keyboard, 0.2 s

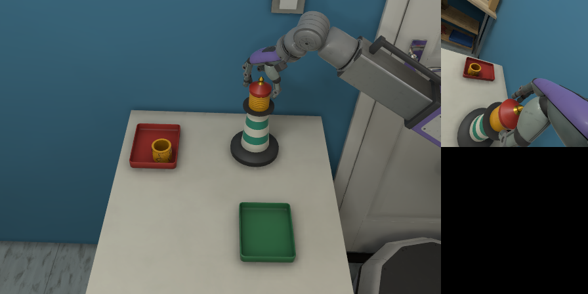R 115 740 944, 1 100 0, -76 1 65, 66, tips 15 7 122, 24 88 123, 6 88 122, -9 30 74, -17 32 66. Camera 970, 1 71 70, 100 -2 0

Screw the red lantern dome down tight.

> q26 x1 ring 0 1 3 little 0 0 2
